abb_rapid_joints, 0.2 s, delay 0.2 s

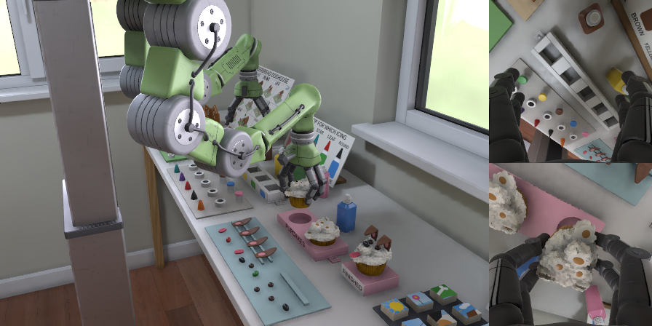R joints -31 -23 67 59 133 129 47, 410 0 91, 1 0 -100, -46 89 -1, 49, tips 18 -33 147, 18 32 147, -18 31 146, -18 -31 147. L joints 36 -9 70 49 124 142 -132, 438 454 162, 0 0 -100, 76 -65 0, 126, tips 18 74 147, 18 -74 147, -18 -74 147, -18 74 147. Torso joints 798. Base. Camera -118 -1010 639, 32 87 -37, 94 -35 -2
T_ROB_R: MoveAbsJ [-31.1,-23.4,67.4,59.2,133.1,129.2,47.2], vmax, fine, tool0;
T_ROB_R: g_MoveTo 48.6;
T_ROB_R: Set_thumb [18.2,-32.7,146.9];
T_ROB_R: Set_index [18.4,32.0,146.8];
T_ROB_R: Set_middle [-18.4,31.2,146.4];
T_ROB_R: Set_ring [-18.4,-31.1,146.7];
T_ROB_L: MoveAbsJ [35.6,-8.9,70.3,48.8,124.2,142.3,-131.7], vmax, fine, tool0;
T_ROB_L: g_MoveTo 126.1;
T_ROB_L: Set_thumb [18.4,74.0,146.6];
T_ROB_L: Set_index [18.4,-74.1,146.5];
T_ROB_L: Set_middle [-18.4,-74.1,146.5];
T_ROB_L: Set_ring [-18.4,74.1,146.5];
Set_torso [797.6];
Set_base [0.0,0.0,0.0];

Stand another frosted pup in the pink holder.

T_ROB_R: MoveAbsJ [-31.2,-23.2,67.4,60.0,131.9,131.0,46.5], vmax, fine, tool0;
T_ROB_R: g_MoveTo 46.6;
T_ROB_R: Set_thumb [18.2,-31.1,146.6];
T_ROB_R: Set_index [18.4,30.9,146.8];
T_ROB_R: Set_middle [-18.4,30.6,146.2];
T_ROB_R: Set_ring [-18.4,-30.2,146.3];
T_ROB_L: MoveAbsJ [35.6,-9.0,71.8,48.0,123.2,143.6,-132.7], vmax, fine, tool0;
Set_torso [790.1];
Set_base [-0.1,0.1,0.0];
